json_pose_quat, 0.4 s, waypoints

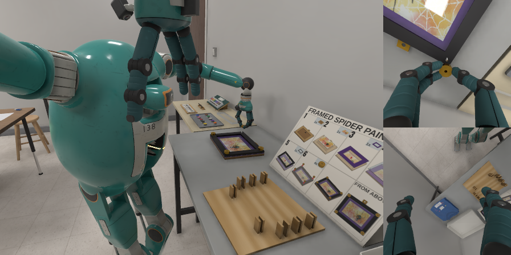R 370 -286 1195, 0 0 -100, 0 100 0, 126, tips 0 -75 146, 12 74 147, -12 74 147. L 317 609 829, 0 0 -100, -89 45 0, 16, tips 0 17 145, 12 -16 146, -12 -17 146. Base. Camera 529 -545 1264, -39 84 -37, 91 42 -1
{"right": {"position": [0.370, -0.286, 1.195], "rotation": [0.002, 0.000, -1.000, -0.001], "gripper": 0.126, "thumb": [0.000, -0.075, 0.146], "index": [0.012, 0.074, 0.147], "middle": [-0.012, 0.074, 0.147]}, "left": {"position": [0.317, 0.609, 0.829], "rotation": [0.001, 0.526, -0.850, 0.001], "gripper": 0.016, "thumb": [0.000, 0.017, 0.145], "index": [0.012, -0.016, 0.146], "middle": [-0.012, -0.017, 0.146]}, "base": [0.000, 0.000, 0.000]}

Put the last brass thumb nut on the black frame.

{"left": {"position": [0.316, 0.615, 0.821], "rotation": [-0.001, 0.538, -0.843, -0.002], "gripper": 0.001, "thumb": [0.000, 0.002, 0.138], "index": [0.012, -0.004, 0.141], "middle": [-0.012, -0.005, 0.142]}}
